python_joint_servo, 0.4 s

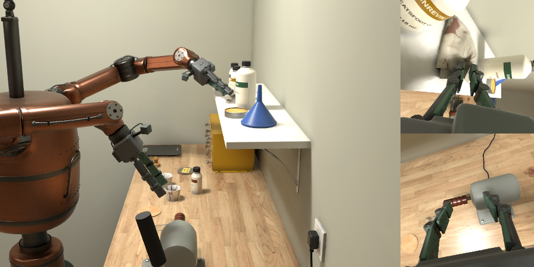R joints 111 105 -101 114 -89 58 -147, 546 -402 273, 57 0 -82, 0 -100 0, 71. L joints 99 63 -79 73 -56 36 -143, 786 95 451, 65 -62 -44, -10 -64 76, 13. Torso joints 447. Camera 649 -1678 811, 1 96 -28, 100 -2 -1
right.servo_j([1.942, 1.831, -1.768, 1.993, -1.556, 1.019, -2.559])
right.gripper.move(0.071)
left.servo_j([1.720, 1.096, -1.377, 1.269, -0.981, 0.625, -2.494])
left.gripper.move(0.013)
torso.move(0.447)

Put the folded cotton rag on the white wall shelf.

right.servo_j([1.942, 1.832, -1.769, 1.993, -1.555, 1.018, -2.561])
left.servo_j([1.935, 1.022, -1.549, 1.224, -1.185, 0.773, -2.438])
